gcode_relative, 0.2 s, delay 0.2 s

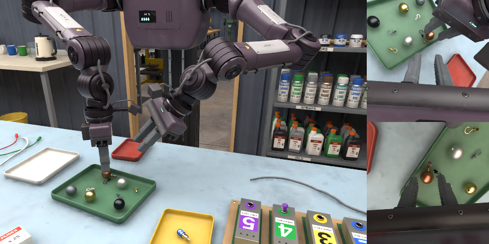R 511 0 46, 7 5 -100, 83 55 8, 32. L 485 95 111, 18 -65 -74, -67 -63 39, 22. Base. Camera 1020 379 407, -88 -29 -37, -31 95 0

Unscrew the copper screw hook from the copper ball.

T1 G91 G1 X0.9 Y-0.1 Z-8.3 A0.1 B-0.1 C0.2 S32.2
